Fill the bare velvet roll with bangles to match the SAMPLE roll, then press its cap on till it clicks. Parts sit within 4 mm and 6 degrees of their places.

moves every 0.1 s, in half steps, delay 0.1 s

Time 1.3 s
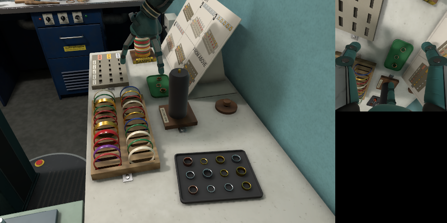C540 R482604435500600500600500508148t500416653i573542653m427542653e440522424

hold
R513494498498504494500t500506500i495497500m505497500
R535484494494508485500t500512500i490494500m510494500
R560472487488514477500i490494500m510494500
R578460481484520467500t500509500i491495500m509495500
R585454474481528460500t500506500i491495500m509495500
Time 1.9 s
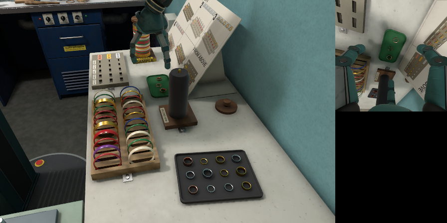C540 R494598432516598491599483499127t500428653i562536653m438536653e440521424

R579454466481532457500t500505500i491495500m509495500
R570454460481536457500t500505500i491495500m509495500
R556458455481538457500t500507500i491495500m509495500
R540464452484540457500t500508500i490495500m510495500
R526470450487542458500t500508500i490494500m510494500
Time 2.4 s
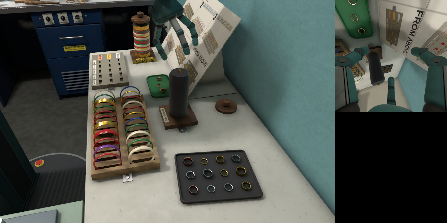C540 R512586421545582465579445474100t500438653i549528653m451528653e435528423

R510474449490542458500t500508500i496498500m504498500
R494478447490544458500t500508500i496498500m504498500
R478484449494544460500t500508500
R465488451497544461500t500500499i494497499m506497499
R451492452501546460500t500513498i479488495m521488495
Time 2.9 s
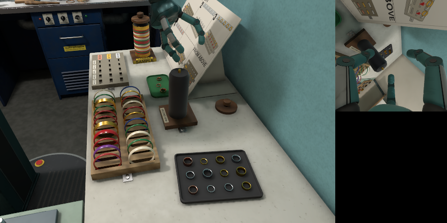C540 R509580406552560439538420453082t500449653i542524653m458524653e422541420

R440496454504546460500t500501500i498499500m502499500
R430498457505546462500t500502501i505503501m495503501
R419498459507544461500t500497501
R410498466511544460500
R402498469514544461500i502501500m498501500
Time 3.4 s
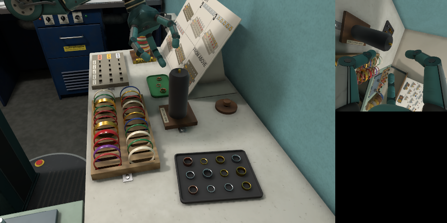C540 R489579394541548423485420442079t500452653i541524653m459524653e400554416

R400494473517542461500
R399492476519540462500
R399486479521540461500
R404478482524538461500
R415472484524534461500
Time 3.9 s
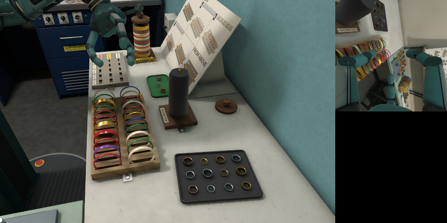C540 R461576388529551419437447443080t500452653i542524653m458524653e373559410

R429470487522530465500
R447472491518522470500
R467476494512516479500
R482486496506510488500
R494496499502504496500
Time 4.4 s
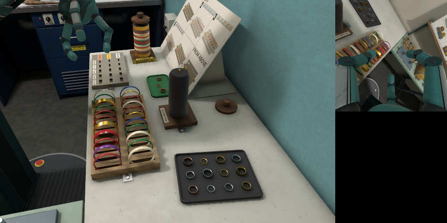C540 R448569386528557422417473451080t500452653i542524653m458524653e360559407

hold
hold
hold
R499504498
R499516498e500516500
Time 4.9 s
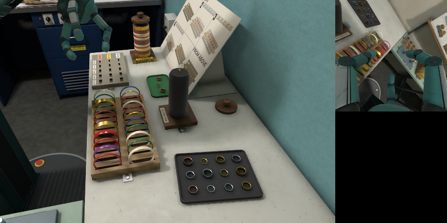C540 R448569386527557422417473451080t500452653i542524653m458524653e359559407

R500530500e500534500
R500544500e500542500
R501552502e494542499
R500550500e496542498
R500544500e497542500
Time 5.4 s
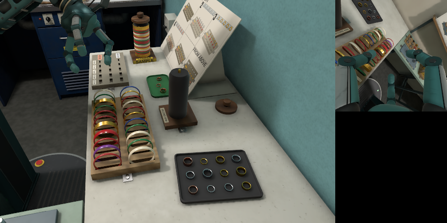C540 R448581386527556422417473451080t500452653i542524653m458524653e359569407

R500538500e500542500
R500540500e500542500
R500540500e500542500
R500540500e500542500
R500536500e503542500
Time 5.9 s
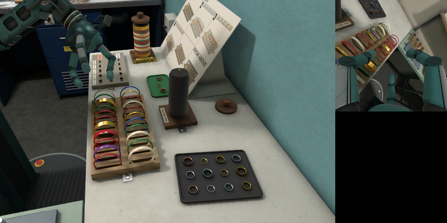C540 R448592386527557422417473451080t500452653i542524653m458524653e359580407

R500526500e506538501
Re504520502
hold
hold
hold
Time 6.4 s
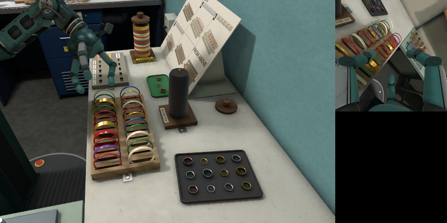C540 R448595386527557422417473451080t500452653i542524653m458524653e360585407

R500504500
R503522500
R504542502
R504550502
R506552501
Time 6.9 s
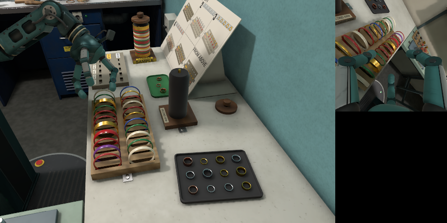C540 R449603386527556422417473451080t500452653i542524653m458524653e358585407

R507552503
R507548503
R506538501
R503526500
R503512500
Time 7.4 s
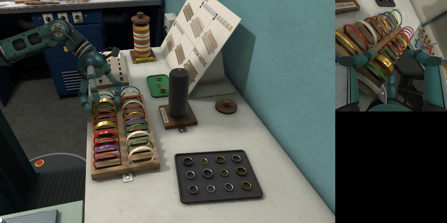C540 R451614386527556422417473451080t500452653i542524653m458524653e357585406

hold
hold
hold
Rt500506500i495497500m505497500
Rt500511500i490494500m510494500
Rt500503499i496498499m504498499
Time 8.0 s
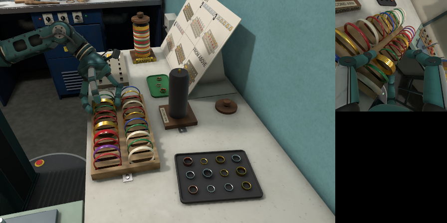C540 R451614386527557422417473451073t500455653i538522653m460523653e357585406

Rt500504498i494497498m508496498
R500488500t500505498i496498498m509495497
R500468500t500509499i494496499m510494498
R502446499510502500500
R505426494526504501500
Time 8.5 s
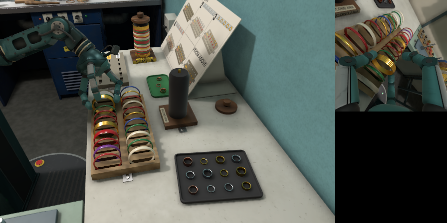C540 R451608386527559424417474451066t500455652i530517651m462522652e358585407

R516416488541506503500
R532414487552508504500
R552422487556508507500
R572434488556508507500
R584450487556508507500
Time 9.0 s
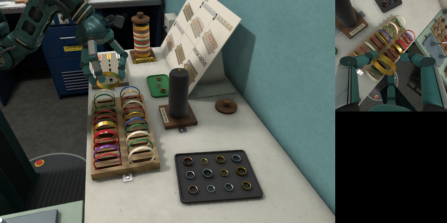C540 R461588384520588457414495449065t500456653i529517651m461522652e389583407

R588460486558508505500
R592470488558508505500
R593480490557508504500
R596488493557508504500
R597498495557508504500
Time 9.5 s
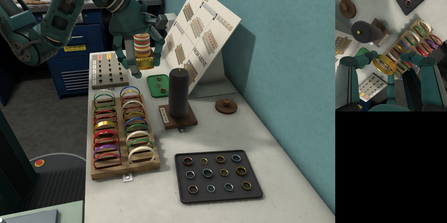C540 R486581383513599507411515458065t500456653i529517651m461522652e416569390

R590508495558510503500
R575518495558510503500
R557522497551508503500
R539522499541508503500
R523518501527506500500
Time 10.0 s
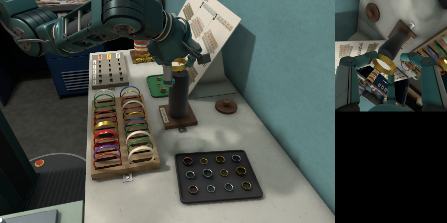C540 R504584383511585552407527475065t500456653i529517651m461522652e426557379

R508512501
hold
R500502503
hold
hold
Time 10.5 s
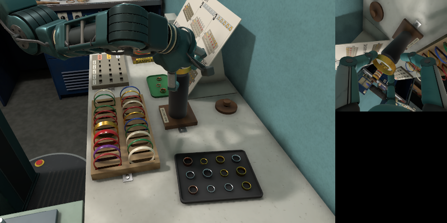C540 R506585383512582556407529478065t500456653i529517651m461522652e426557378

hold
R501502502
hold
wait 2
R500512500
R501528502501498502500
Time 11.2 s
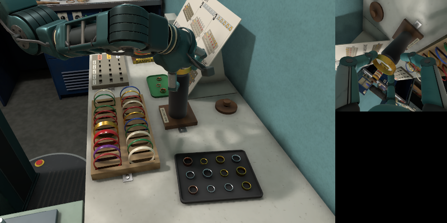C540 R506586383512582556407529478065t500456653i529517651m461522652e426557379

R501540502
R500546500
R500554500
R500560500
R500564500
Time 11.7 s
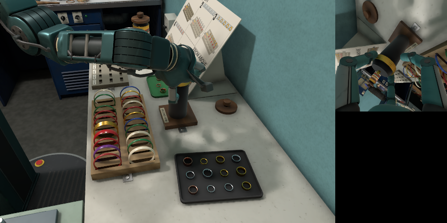C540 R506598384511582556407528477065t500456653i529517651m461522652e426557379

R500566500498500501500
R500562500494500502500
R500556500488500501500t500506499m507496499
R498540501488500501500t500502500m502499500
R498524501t500499500m499500500
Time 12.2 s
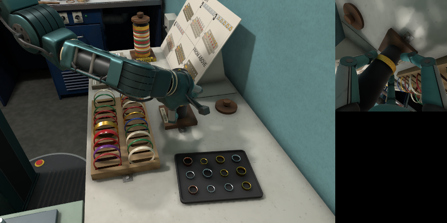C540 R506615383509585552407526475065t500456653i529517651m461522652e427557380

R500512500t500498500i501501500
Rt500498500i502501500m499501500
R500500500498502501500
Ri502501500
Rt500502500i507504501m501499500
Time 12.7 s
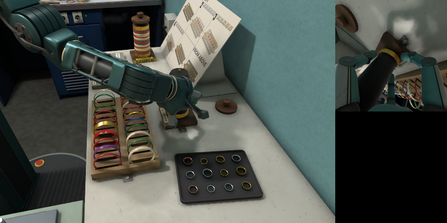C540 R506617383509586550406524476069t500453653i531518651m459523653e427557380

Ri507504501m502499500
Ri507504501
hold
R502498499
hold
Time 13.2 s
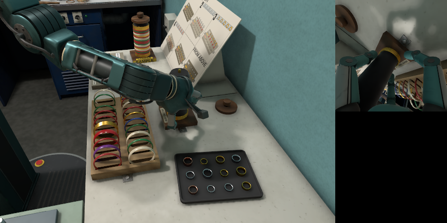C540 R506617383509586550406524476072t500455653i538522652m461523653e427557380

R500498500
hold
hold
R498474494t500497500i503502501m497502500
R496444488497498500500
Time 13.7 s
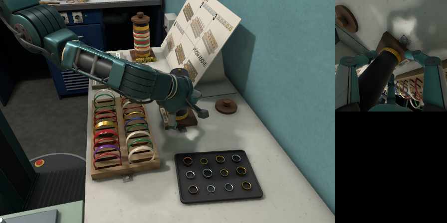C540 R506616383509586550406524476073t500455653i539522652m461523653e426557380

R496414483486494500500i503502500
R497394485474490501500
R496382491461488503500
R492382499449484504500
R474392516446484504500
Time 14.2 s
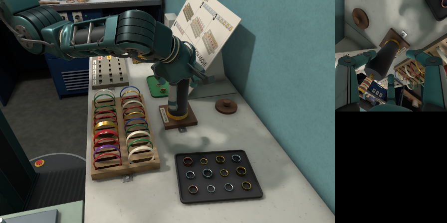C540 R505590379506595529408517464080t500452653i542524652m458524653e429557383

R455414530447484506500
R435470539446482507500
R424524542446482507500
R426562538446482507500
R436578528446482507500
